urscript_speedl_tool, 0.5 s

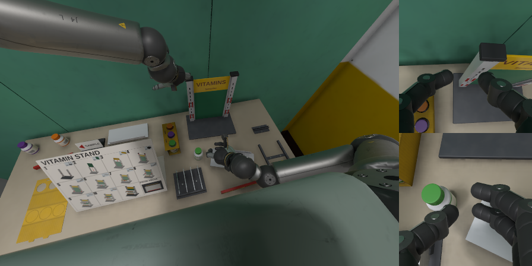R 69 645 313, -31 72 62, 94 12 33, 13, tips 0 -16 145, 23 15 146, 0 14 147, -23 38 146. L -93 414 529, 3 71 71, 99 -12 8, 25, tips 0 22 145, 23 -102 129, 0 -20 147, -23 -102 129. Base. Camera 785, 0 85 53, 100 0 0

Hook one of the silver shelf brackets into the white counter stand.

speedl(in_tool([-0.002, -0.005, -0.001, 0.00, 0.01, 0.00]), a=5) # right
rq_move(227) # right
set_thumb([0.000, 0.000, 0.000]) # right
set_index([0.000, 0.000, 0.000]) # right
set_middle([0.000, 0.000, 0.000]) # right
set_ring([0.000, -0.034, 0.000]) # right
speedl(in_tool([0.000, -0.004, 0.000, 0.00, 0.00, 0.00]), a=5) # left
rq_move(204) # left
set_thumb([0.000, 0.000, 0.000]) # left
set_index([0.000, 0.000, 0.000]) # left
set_middle([0.000, 0.000, 0.000]) # left
set_ring([0.000, 0.000, 0.000]) # left
set_base([-0.140, 0.159, 0.001])
